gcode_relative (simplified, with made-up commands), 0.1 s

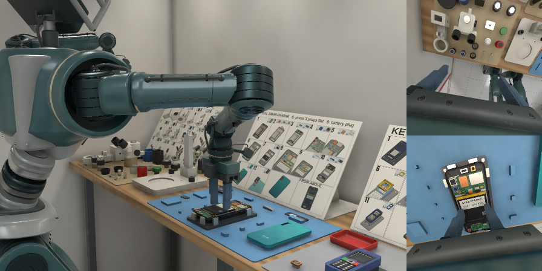R 403 -197 47, 0 0 -100, -1 -100 0, 44. L 365 430 295, 0 0 -100, 0 -100 0, 110. Base. Camera -278 -1026 415, 59 79 -17, 80 -60 1

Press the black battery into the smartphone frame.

T1 G91 G1 X0.3 Y0.1 Z-0.8 A0.0 B0.0 C0.0 S32.4
